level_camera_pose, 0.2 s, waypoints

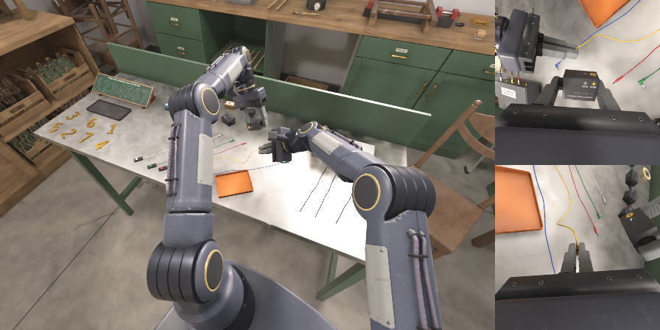R 54 616 555, -61 69 39, -2 -51 86, 5. L 35 555 627, 30 86 -41, -80 46 38, 60. Camera 685, 0 79 62, 100 0 0
R514654389439569539498449586005 L509639407530586459420546538060

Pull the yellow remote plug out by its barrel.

R516661388446579531504466594000 L509639407530586460420546538050
